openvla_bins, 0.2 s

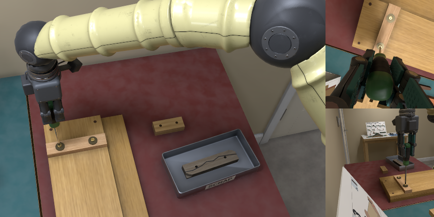R -265 4 1033, -9 57 82, 31 80 -52, 28. Base. Camera 1099, 8 -57 -82

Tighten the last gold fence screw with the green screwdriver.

128 128 127 123 161 177 41 128 128 128
